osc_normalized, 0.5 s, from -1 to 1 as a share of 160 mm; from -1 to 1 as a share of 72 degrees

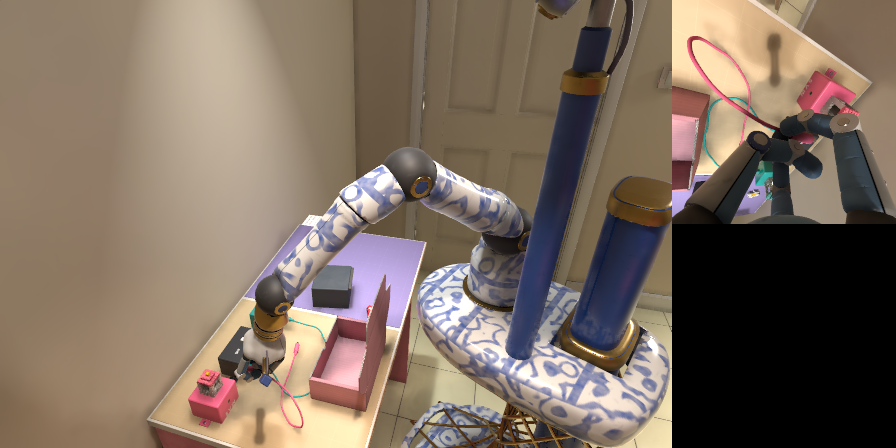R 348 511 131, 26 11 -96, 89 35 28, 14, tips 0 28 101, 8 0 129, -8 0 129. Base. Camera -244 846 892, 61 -61 -51, -73 -69 -4

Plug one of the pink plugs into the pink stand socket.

[-0.011, 0.033, -0.121, -0.008, 0.014, 0.000, 0.84, 0.000, 0.000, 0.000, 0.000, 0.000, 0.000, 0.000, 0.000, 0.000, 0.000, 0.000, 0.000]
